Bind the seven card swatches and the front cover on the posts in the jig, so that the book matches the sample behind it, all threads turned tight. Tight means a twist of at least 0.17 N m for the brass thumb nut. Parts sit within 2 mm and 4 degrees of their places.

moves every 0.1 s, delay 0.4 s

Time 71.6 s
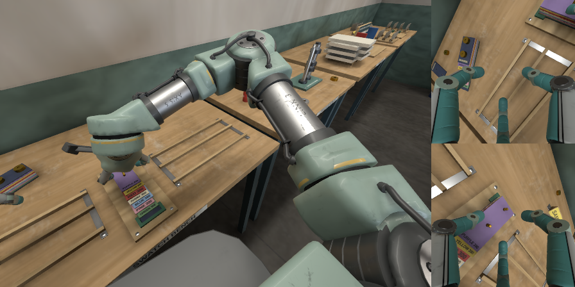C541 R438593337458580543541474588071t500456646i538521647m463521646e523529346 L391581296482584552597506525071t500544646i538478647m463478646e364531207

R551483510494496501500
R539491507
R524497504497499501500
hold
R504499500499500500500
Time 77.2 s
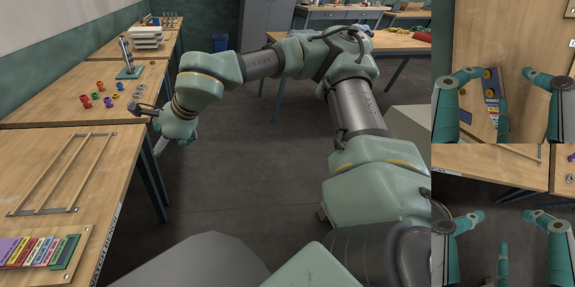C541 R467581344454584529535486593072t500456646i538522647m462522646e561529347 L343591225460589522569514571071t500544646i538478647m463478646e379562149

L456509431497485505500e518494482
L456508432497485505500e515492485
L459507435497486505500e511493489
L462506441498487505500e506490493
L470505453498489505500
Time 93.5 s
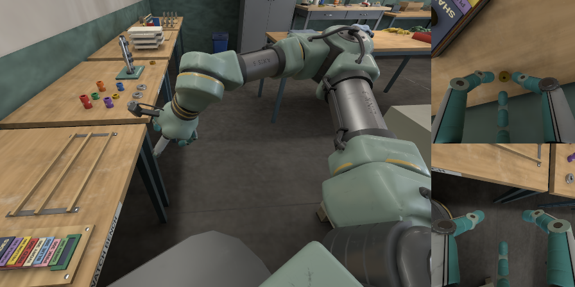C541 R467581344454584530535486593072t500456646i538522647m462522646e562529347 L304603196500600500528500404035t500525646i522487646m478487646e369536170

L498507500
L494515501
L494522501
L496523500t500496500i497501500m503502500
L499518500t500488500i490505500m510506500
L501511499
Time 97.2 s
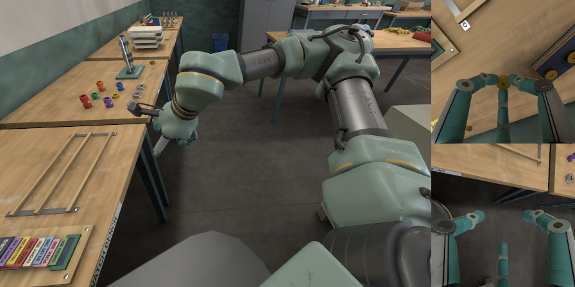C541 R467581343454584530535486593072t500456646i538522647m462522646e561528347 L344594253500600500505500400019t500518646i515492645m484491646e369519188

L541500553500506500500e506493553
L535502543501505500500e505497545
L526502532501504499500
L516501518t500494497i497504498m505505497
L508500508t500496498i499503499m502504498
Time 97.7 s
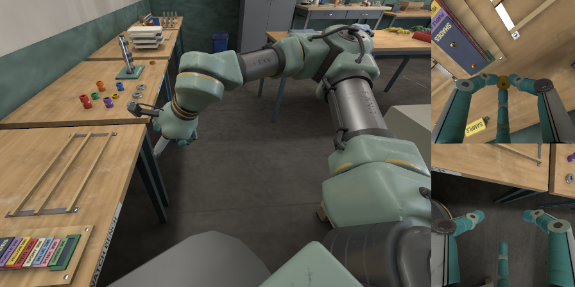C541 R467581343454584530535486593072t500456646i538522647m462522646e561528347 L361592276500600499496499400019t500518646i515492645m484491646e371514209

hold
Li498502499
Lt500495498
hold
hold
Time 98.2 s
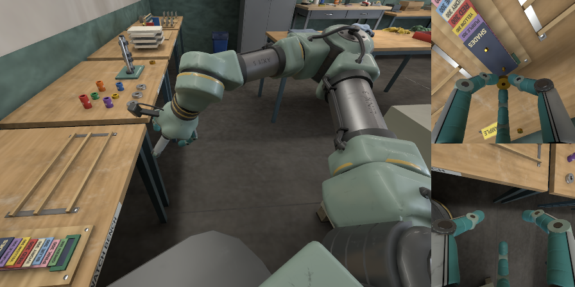C541 R467581343454584530535486593072t500456646i538522647m462522646e561528347 L368593284500600500492500400020t500518646i516492645m484491645e372513217

hold
L499499499
hold
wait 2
L501499499
hold
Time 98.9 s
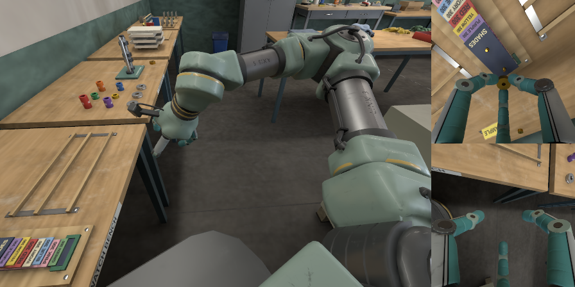C541 R467581343454584530535486593072t500456646i538522647m462522646e561529347 L368593284501600500492500400020t500518646i515492645m483491645e372513217

hold
L505503497500500501500
L508508495
L509511494
L508512495
L505509497
L503506498
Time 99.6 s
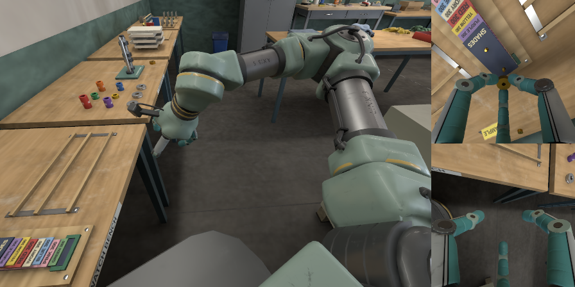C541 R467581343454584530535486593072t500456646i538522647m462522646e561529347 L369595284500600500492500400020t500518646i515491645m483491645e371514216

hold
L501502499
hold
L501502499
L501502499
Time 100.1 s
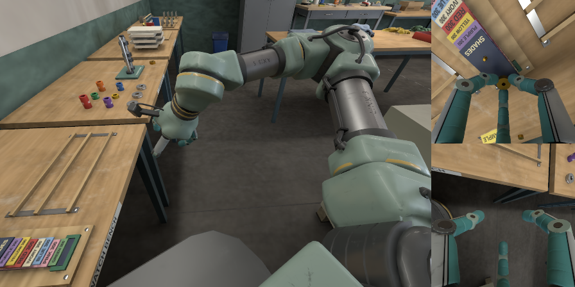C541 R467581343454584530535486593072t500456646i538522647m462522646e561529347 L370599283500600500492500400020t500518646i515491645m483491645e371515216

L501503499500504500500i498503499m503502499
L501502499500522500500
L501501499500543500500
L501499499500559500500e499503502
L501499499500566500500
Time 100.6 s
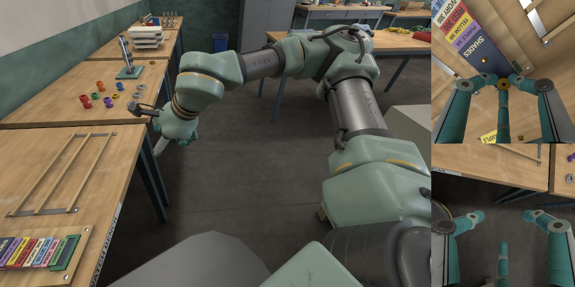C541 R467581343454584530535486593072t500456646i538522647m462522646e561529347 L370600283500600500491500400020t500518646i515491645m483491645e370515216

L501499499500569500500
L500499499500570500500
L500499499500571500500e499503502
L500499499500571500500
L500499499500570500500
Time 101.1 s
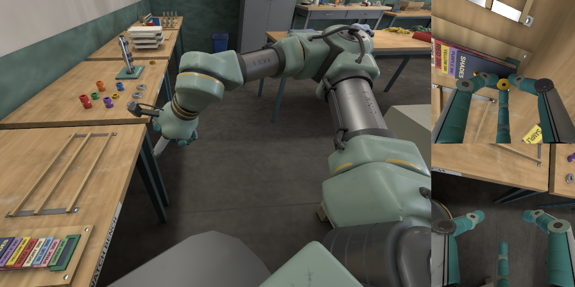C541 R467581343454584530535486593072t500456646i538522647m462522646e561529347 L370600282500600500427500432020t500518646i515492645m483491646e370516216

L500499500500570501500
L500499500500570501500e499502502
L501499500500571500500
L501499500500571500500
L500499500500570500500
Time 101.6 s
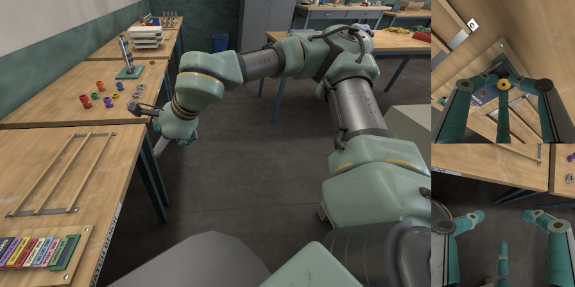C541 R467581343454584530535486593072t500456646i538522647m462522646e561529347 L370600282500600500401500513020t500518646i515492645m483491646e370516216

L501499500500570500500t500494498i497504498m505503498e499503502
L501499500500570500500t500495498m504503498
L501499500500571500500i498503499m504502499
L501499500500571500500i497504498m504503498
L501499500500570500500t500495498i496504498m505504498e500502503
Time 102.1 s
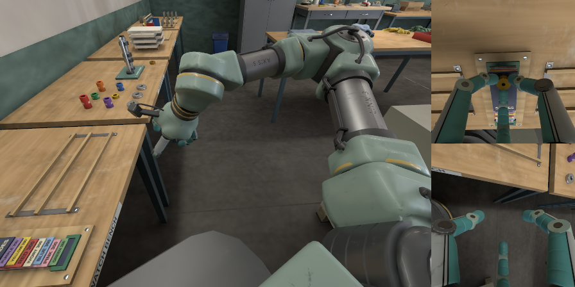C541 R467581343454584530535486593072t500456646i538522647m462522646e561529347 L370601282500600500464500593020t500518646i516491645m483491646e370516216

L501499500500570500500i497504498m504503498
L501499500500570500500t500496498i498503499
L501499500500571500500i497504498
L501499500500571500500t500495498m505504498e499503503
L501499500500570500500t500494498i496505498m507504497
